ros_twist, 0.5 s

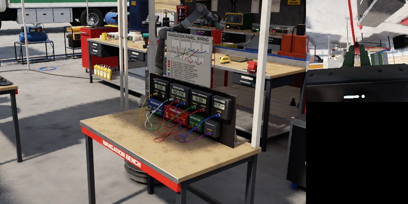R 263 539 618, 34 69 -64, -90 43 0, 12. Base. Camera 3269 117 878, -96 -4 -28, -4 100 0

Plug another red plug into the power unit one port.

twist: {linear: {x: -0.285, y: -0.013, z: -0.001}, angular: {x: 0.00, y: 0.00, z: 0.44}}
gripper: {position: 0.000}
cmd_vel: {linear: {x: 0.000, y: 0.000}, angular: {z: 0.000}}
